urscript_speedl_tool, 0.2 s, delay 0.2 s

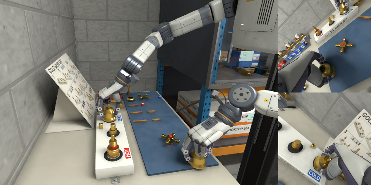R -120 347 676, 0 100 0, -96 0 -29, 39, tips 12 18 124, 25 72 125, 5 73 125, -10 42 56, -22 42 51. L 192 379 461, 0 100 0, 98 0 21, 40, tips 15 -17 124, 24 -72 125, 6 -73 125, -10 -43 56, -22 -41 51. Base. Camera 416, 1 35 94, 100 -2 0

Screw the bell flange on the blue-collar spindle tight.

speedl(in_tool([0.000, 0.000, 0.000, 0.00, 0.00, 0.00]), a=5) # right
rq_move(147) # right
set_thumb([-0.031, -0.102, 0.018]) # right
set_index([0.010, 0.059, 0.010]) # right
set_middle([0.000, 0.056, 0.013]) # right
set_ring([0.000, 0.000, 0.000]) # right
set_little([0.000, 0.000, 0.000]) # right
speedl(in_tool([0.000, 0.000, 0.000, 0.00, 0.00, 0.00]), a=5) # left
rq_move(188) # left
set_thumb([0.000, 0.000, 0.000]) # left
set_index([0.000, 0.000, 0.000]) # left
set_middle([0.000, 0.000, 0.000]) # left
set_ring([0.000, 0.000, 0.000]) # left
set_little([0.000, 0.000, 0.000]) # left
set_base([0.000, 0.000, 0.00])
